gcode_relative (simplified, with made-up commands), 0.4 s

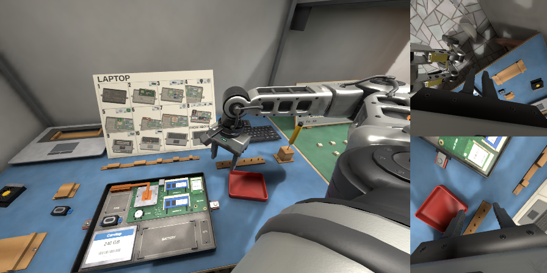R 326 -308 54, 4 5 -100, 98 21 5, 64. L 289 289 196, 0 0 -100, 99 16 0, 16. Base. Head -39 39. Camera 107 -54 423, 60 -49 -63, -63 -78 0

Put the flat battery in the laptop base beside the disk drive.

T1 G91 G1 X-0.1 Y-98.5 Z-0.8 A-0.3 B1.2 C-13.3 S63.6
